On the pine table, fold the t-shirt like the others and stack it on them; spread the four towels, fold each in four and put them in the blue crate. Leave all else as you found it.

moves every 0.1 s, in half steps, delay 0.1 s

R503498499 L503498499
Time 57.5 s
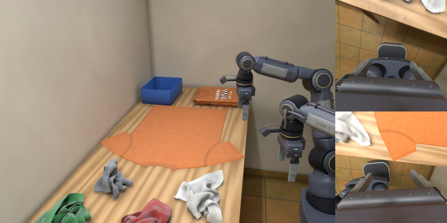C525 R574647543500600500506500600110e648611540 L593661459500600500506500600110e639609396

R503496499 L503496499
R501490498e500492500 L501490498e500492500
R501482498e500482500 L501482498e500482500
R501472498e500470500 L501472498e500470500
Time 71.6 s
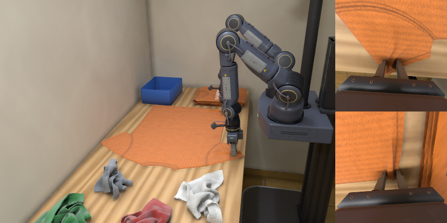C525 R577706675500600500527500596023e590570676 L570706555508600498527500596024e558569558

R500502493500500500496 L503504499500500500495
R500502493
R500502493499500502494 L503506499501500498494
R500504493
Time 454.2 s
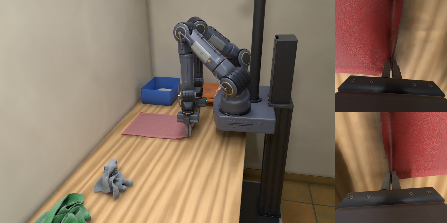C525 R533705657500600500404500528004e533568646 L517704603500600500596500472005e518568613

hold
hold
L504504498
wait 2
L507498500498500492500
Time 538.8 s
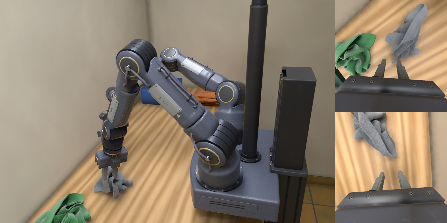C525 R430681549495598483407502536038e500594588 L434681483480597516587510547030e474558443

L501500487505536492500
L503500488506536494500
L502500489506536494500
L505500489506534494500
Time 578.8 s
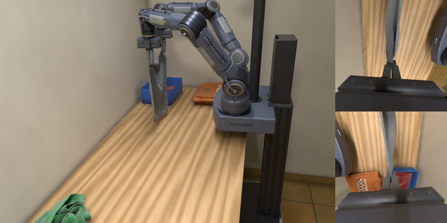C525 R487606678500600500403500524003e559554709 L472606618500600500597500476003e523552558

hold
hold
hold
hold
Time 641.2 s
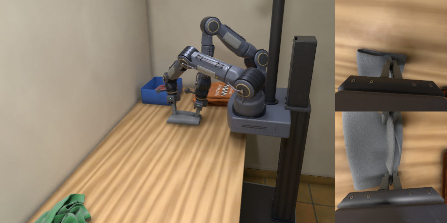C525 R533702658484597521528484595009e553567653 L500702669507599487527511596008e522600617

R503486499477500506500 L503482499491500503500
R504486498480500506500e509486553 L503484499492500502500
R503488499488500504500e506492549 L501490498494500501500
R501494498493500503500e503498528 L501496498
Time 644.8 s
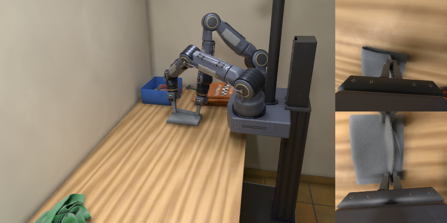C525 R533700658480598506528500596005e555565665 L500699669505598481527517595008e524599620

hold
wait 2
R503500499500500500490
hold
hold
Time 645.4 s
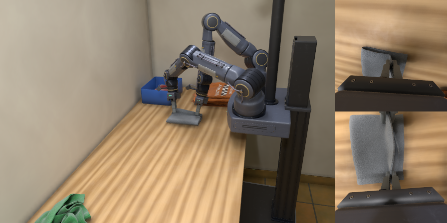C525 R533700658480598506528500596004e555565665 L500699669505598481527517595008e524599620

hold
R503500502497500501500 L503498502497500501500
R504500505493500503500 L504498505494500501500
R506500509488500504500 L503502509492500502500
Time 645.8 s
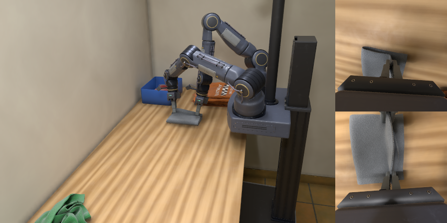C525 R534700659480598504528502596004e555566670 L500699669505598479527519594008e525600621

R507500512485500505500 L502502511489500502500
R507502514482500505500 L504506512489500502500
R507504512482500505500 L503508509491500503500
R505504508488500504500 L502508504493500503500
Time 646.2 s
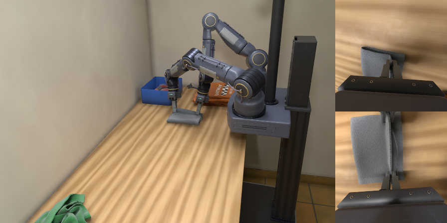C525 R535700662476597493528514595004e558570690 L500700672503596472527526593008e528606626

R502502504493500503500 L501504503496500502500
hold
L501500498
hold
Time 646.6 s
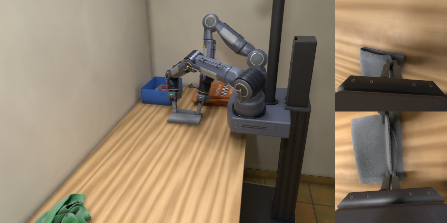C525 R535701662475596490527517595004e559571695 L500701672502596471527528592008e529608627

hold
R503500499500500500509
hold
R503498499500500500510 L503498499500500500505
R502498501500500500504 L502496501
R502496501 L503496502500500500508
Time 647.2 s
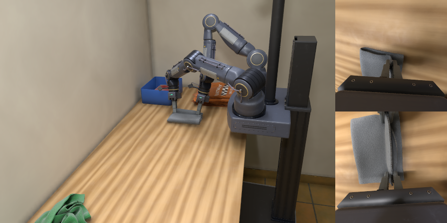C525 R535701662475596490527517595014e560571695 L501701673502596471527527592008e529608627

R502496504 L503496502
R504494505500500500511 L504494505500500500508
R505494508 L503492507
R505490508500500500515 L505490508500500500503
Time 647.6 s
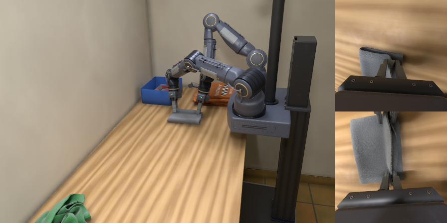C525 R535700664475596489527517595010e561570696 L501700674503596471527527592023e530609628

R505486508 L505484508
R503478507 L505478508
R502474504 L503472507
R502470501 L503468502
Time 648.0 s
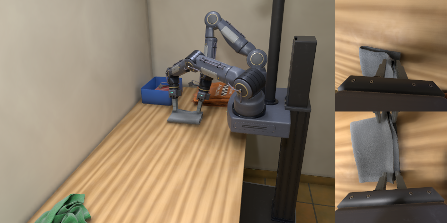C525 R536697666475596489527518595024e564566694 L502697676503596471527528592026e531608629

R501470498 L501468498
R502470497 L500470496
R500474496 L502476494
R500478496 L500478496
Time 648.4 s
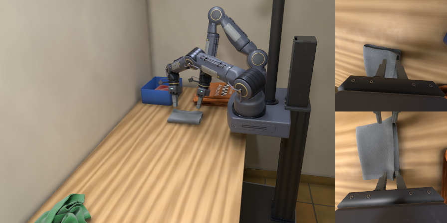C525 R536691666475596489527518595024e568559688 L501691676502596471527528592026e531603628

R500484496 L500484496
R500492496 L500488496
R500496496
hold
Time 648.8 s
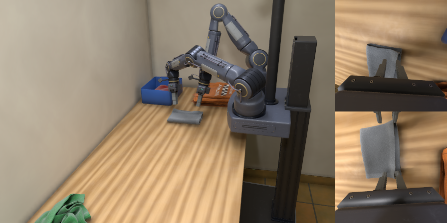C525 R536688665475596489527518595024e569556684 L501688676503596471527528592026e531602627

hold
hold
R502492501500494500503 L497490486506500502500
R503484502501486498506 L492478471515500503504
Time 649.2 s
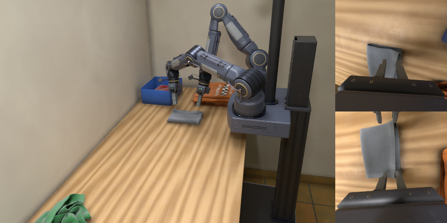C525 R536688665476596489526518595024e569556683 L501688675502596472527527593026e531600626

R503474502501480498500 L488462452522500502500
R503472499501476498510e515478455 L487456442528502501508
R503474502501470498500 L482448432532502502500
R502480501502466497500 L482448424532504502500
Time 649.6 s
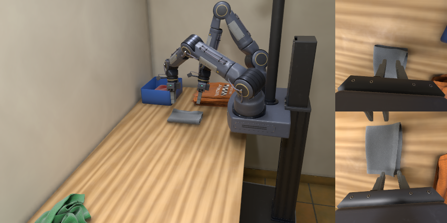C525 R536683666479597486510517598034e572551674 L498680664501600490527509596035e525581609

R497488501506464494500 L481450414522506502500e484432385
R494496498510464495504 L483456408509508501500
R489500498512466493500 L482460405501508498500
R485500497512466493500 L482460403498508499500
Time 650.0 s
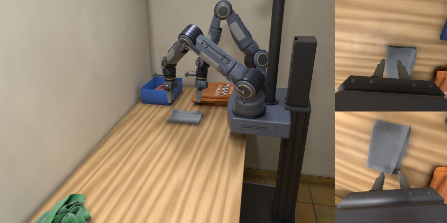C525 R535681666486598486486512598038e571551665 L494671646500600501532500595034e523568588

R479500496512466493500e477514443 L482462403498508499503
R474500495510466495503e478518438 L482464405498508499500
R470498495510464495500e476524430 L482464405500508500500
R467498496512464493500e478526434 L486466408500508500500
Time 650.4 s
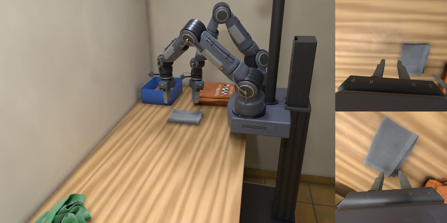C525 R530681666494599492462505592041e567554652 L490663627500600500537500593037e526561572

R464498496512462493500e480530435 L489466417500510500500
R463500495510462495503e480534439 L493468429498510499500
R463500495507464493500e478534457 L498468444498510499500
R463502495503464492500e474534474 L502470456500510500500
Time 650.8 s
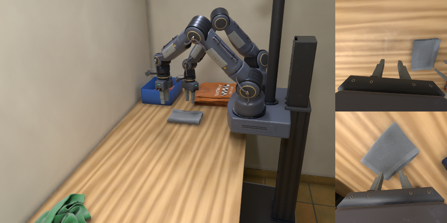C525 R522681664500600498439502579044e563560641 L488657612500600500544500590037e530557560

R459508497497462491500e467540488 L508474462500512500500
R457514496493464488500e460544496 L510474466499514502500
R454520497493464488500e456552502 L515476469497514501500
R452524497493464488500e453562499 L517476470500514500500
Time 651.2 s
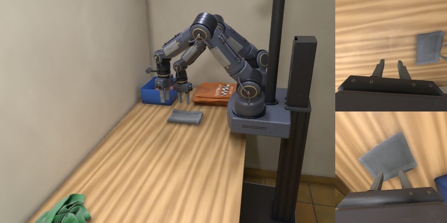C525 R512684664509600496421510560044e555569639 L489652604499600500552500585037e535553554

R447530497490464489500e452568507 L522478474500514500500
R444532498490466489503e452572512 L522478476500514500500
R449532498492468490500e457570515 L525482483498512499500
R456526498494472491500e465566511 L522486488500510500500
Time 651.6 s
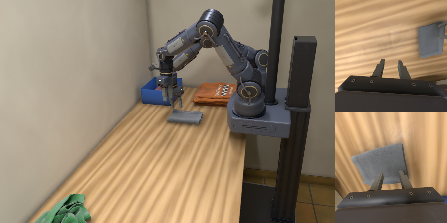C525 R501691663519598494410520538044e546584641 L493648599500600500560500580037e541550550

R467520500494480494500e474556507 L519490493500508500500
R476514501498486496500e483542504 L515492495500506500500
R487508501498492499500e492524502
hold
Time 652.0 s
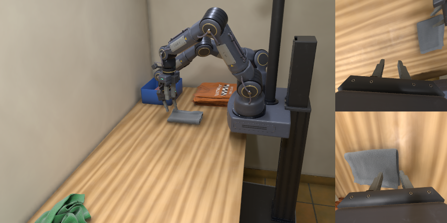C525 R495694663523597494407524527047e542593642 L496646598500600500564500577037e543549548

hold
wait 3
R503498502 L503498502
hold
hold
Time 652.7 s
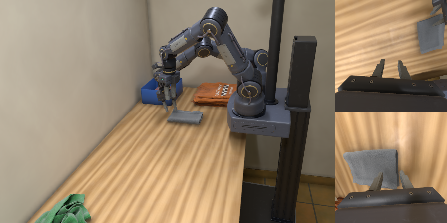C525 R495694663523597493407524527047e542593642 L496646598500600500563500577037e543549549

hold
R502502501
R502508501
R502514501
R502518501
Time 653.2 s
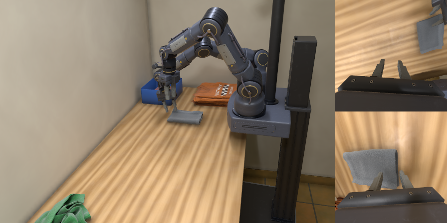C525 R495695663523597493407524527047e541594642 L496646598500600500563500577037e543549549

R501520503
R501522503
R501524503
R502524501
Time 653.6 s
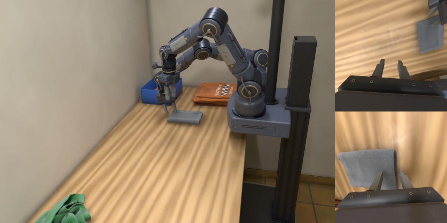C525 R495700663523597493407524527047e540597642 L496646598500600500563500577037e543549549

R503522499
R503518499
R502512501
R502508501
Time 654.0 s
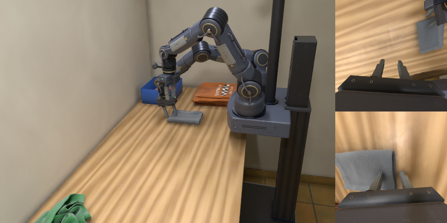C525 R495704663523597493407524527047e539600643 L496646598500600500563500577037e543549549

R502506501
hold
hold
hold
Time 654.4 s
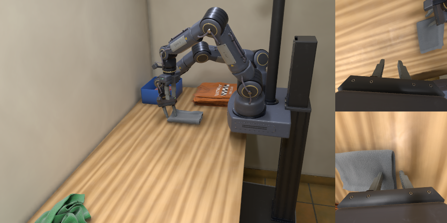C525 R495704663523597493407524527046e539600643 L496646598500600500563500577037e543549549

R502506501500500500496
hold
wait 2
R504504500500500500496
R506504499499500497500
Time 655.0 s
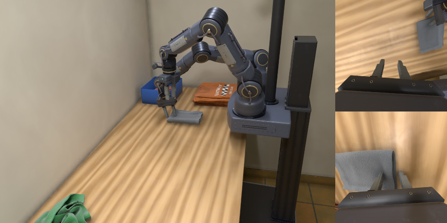C525 R495704663523597493407524527039e539600643 L496646598500600500563500577037e543549549

R507504500499500494495
R508504498499500494500
R508504498499500494496
R510504499497500493500
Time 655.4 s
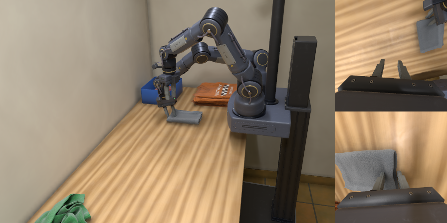C525 R495705663526596493408527527031e539602643 L496646598500600500563500577037e543549549

R510504499497500493496
R510504499497500493500
R510504499498500492495
R510504499498500492500
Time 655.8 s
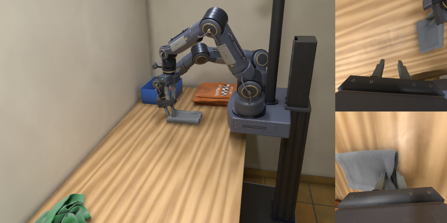C525 R496704663531595491409532526024e538604645 L496646598500600500563500577037e543549549

R508502498498500489496
R510502499496500488500
R509504501496500488496
R510502499498500489500
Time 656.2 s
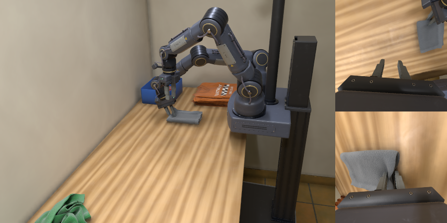C525 R497704663538592489412539525017e537608647 L496646598500600500563500577037e543549549

R508502498498500492491
R508502498498500496491
R507502500498500499495
R510502499500500500495
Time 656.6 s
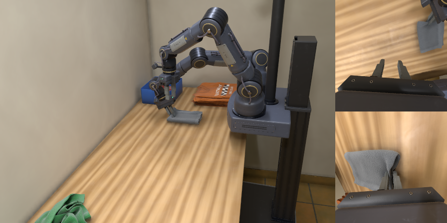C525 R498704662542590488414544525009e536609649 L496646598500600500563500577037e543549549

R509502501500500500495
R507502500500500500495
hold
hold
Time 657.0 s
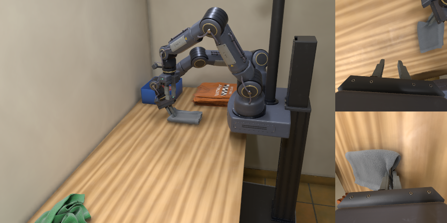C525 R499704662542590488414544525009e537609648 L496646598500600500563500577037e543549549

hold
R504496500502500504500
R506488499503500507500
R508476498504500512500
R510468499505500515500
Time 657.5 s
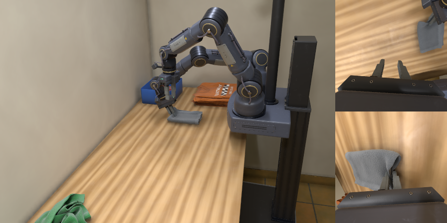C525 R499703662539591489412541525008e538604645 L496646598500600500563500577037e543549549

R510460499504500517500
R513460499504500517500
R514458497505500518500e527436480
R516458498506500516500
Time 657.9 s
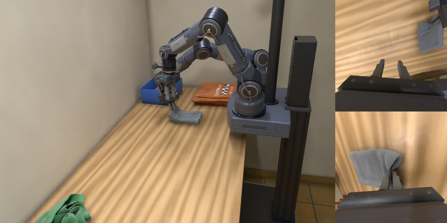C525 R501695662528596491408529526008e543590640 L496646598500600500563500577037e543549549

R514462497506500513500
R514468497504500512500
R511476498502500511500
R510484499
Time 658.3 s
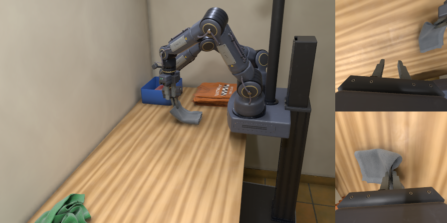C525 R504688661519598495406520527008e548581636 L496646598500600500563500577037e543549549

R506490502501500503500
R502496501501500503500
hold
hold
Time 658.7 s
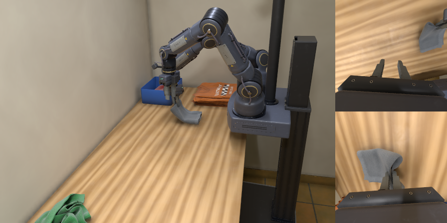C525 R504687661517598495405518527008e549580636 L496646598500600500563500577037e543549549

hold
hold
R508484498501502503500
R517468496501502506500
R525450495503504509500
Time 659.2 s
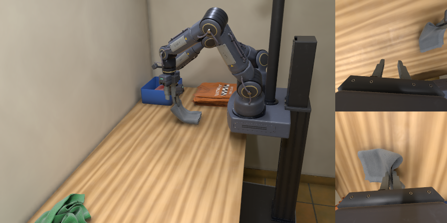C525 R506682660514599496405515528008e551577635 L496646598500600500563500577037e543549549

R529440495505504510500
R529430495504506512500
R531420496505508515500
R524416499505510515500
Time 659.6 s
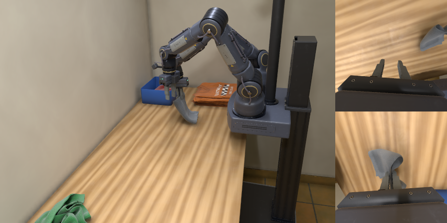C525 R512668659505600498406505533008e563564631 L496646598500600500563500577037e543549549

R518416505506514513500
R511418512503522509500
R506426520502532504500e533474504
R506428532500538500500e521480509
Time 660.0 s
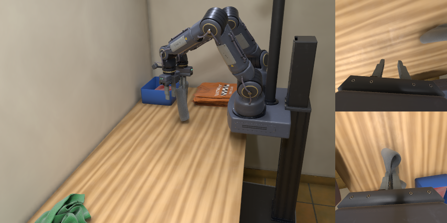C525 R514653661500600500411500546008e574556629 L496646598500600500563500577037e543549549

R506430539500538500500e515486510
R507434545500538500500
R507444548500538500500
R505454548500538500500
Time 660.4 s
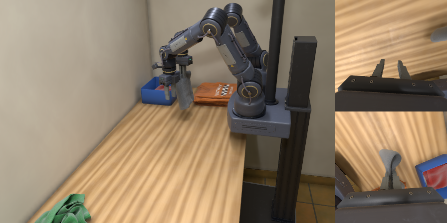C525 R514640670500600500427500568008e577553631 L496646598500600500563500577037e543549549

R505466548500538500500
R504474545500538500500
R502478544500540500500
R498480544500538500500
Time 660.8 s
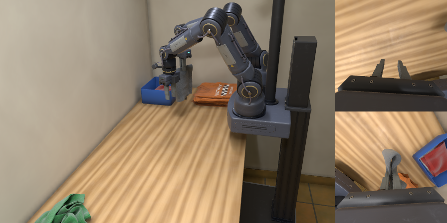C525 R515634679500600500448500585008e575553634 L496646598500600500563500577037e543549549

R496482547500538500500
R493482548500540500500
R492482550500540500500
R491484551500538500500
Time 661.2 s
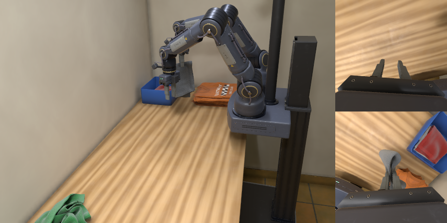C525 R513630689500600500473500596008e570556637 L496646598500600500563500577037e543549549

R488486552500538500500
R487486553500540500500
R485488552500538500500
R484488554502538501500
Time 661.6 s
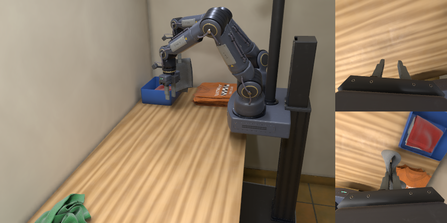C525 R510628700500600500500500600008e563559643 L496646598500600500563500577037e543549549

R482490555502538501500
R480492556500538500500
R478494557500538500500
R481496552499534502500
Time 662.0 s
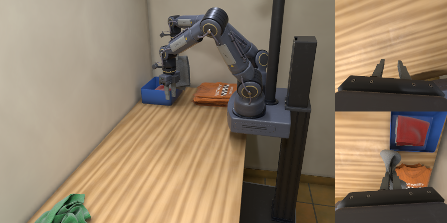C525 R505626711501600500526500597008e556564652 L496646598500600500563500577037e543549548

R484496544499530502500
R488498533502522501500
R492498523502516501500
R497498512500510500500
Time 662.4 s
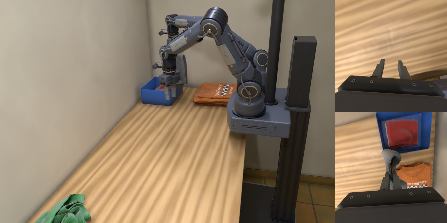C525 R502626719500600500542500591008e553568658 L496646598500600500563500577037e543549548

R501498506
hold
hold
hold
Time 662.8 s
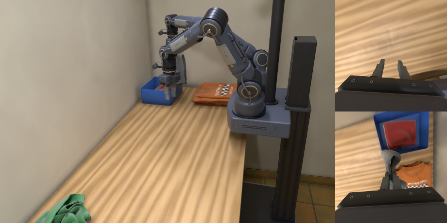C525 R502626719500600500543500590008e552568659 L496646598500600500563500577037e543549548

hold
hold
B505496503
B514486511
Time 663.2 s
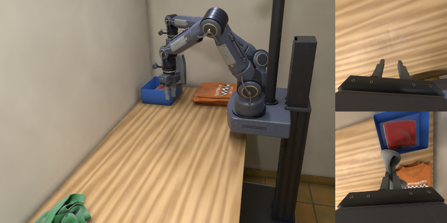C525 R501626719500600500542500591008e552568659 L495646598500600500563500578037e543549549

B526475520
B535468526
B539465528
B534468526
